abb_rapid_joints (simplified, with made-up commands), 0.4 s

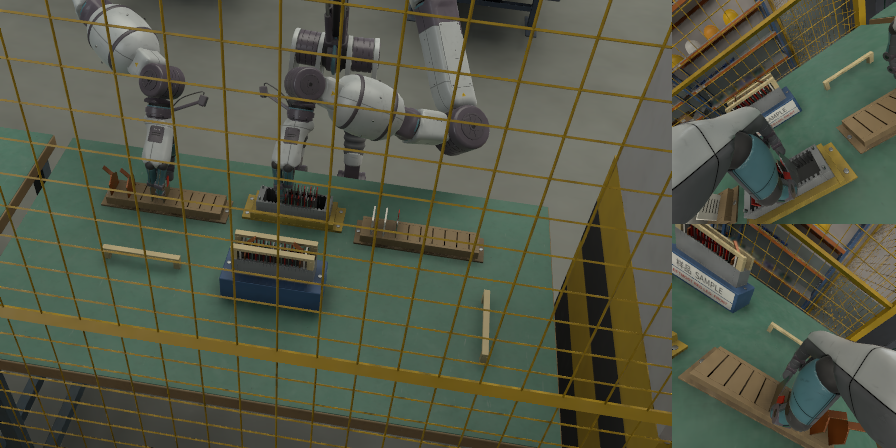R joints 75 72 -76 122 39 -59 63, 624 -327 70, 1 0 -100, 100 -1 1, 28, tips 22 24 153, 22 91 155, 9 54 86. L joints 61 25 -59 122 18 -102 65, 596 -33 98, 0 -1 -100, -100 1 0, 29, tips 21 -24 153, 22 -92 155, 8 -56 80. Torso joints 510. Base. Camera 2002 209 1420, -70 -5 -71, -14 99 6
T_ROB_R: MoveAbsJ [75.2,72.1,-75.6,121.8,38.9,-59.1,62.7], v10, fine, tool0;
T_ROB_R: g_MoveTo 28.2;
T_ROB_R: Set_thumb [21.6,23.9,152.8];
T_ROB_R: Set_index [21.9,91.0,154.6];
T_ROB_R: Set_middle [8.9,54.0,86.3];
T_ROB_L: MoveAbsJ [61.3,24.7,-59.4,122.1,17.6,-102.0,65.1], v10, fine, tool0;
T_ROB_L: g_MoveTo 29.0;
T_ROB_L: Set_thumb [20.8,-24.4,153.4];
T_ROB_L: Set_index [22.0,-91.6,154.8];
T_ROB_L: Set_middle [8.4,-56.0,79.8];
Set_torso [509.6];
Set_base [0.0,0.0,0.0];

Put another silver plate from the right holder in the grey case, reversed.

T_ROB_R: MoveAbsJ [75.1,72.1,-75.7,121.8,38.8,-59.1,62.7], v10, fine, tool0;
T_ROB_R: g_MoveTo 13.4;
T_ROB_R: Set_thumb [22.2,29.8,152.0];
T_ROB_R: Set_index [22.7,85.3,153.7];
T_ROB_R: Set_middle [8.9,54.5,81.0];
T_ROB_L: MoveAbsJ [59.9,25.3,-60.4,121.1,16.2,-99.7,65.4], v60, fine, tool0;
T_ROB_L: g_MoveTo 14.1;
T_ROB_L: Set_thumb [21.2,-30.1,152.5];
T_ROB_L: Set_index [22.8,-85.5,154.2];
T_ROB_L: Set_middle [8.4,-56.0,79.7];
Set_base [0.0,-0.1,0.0];
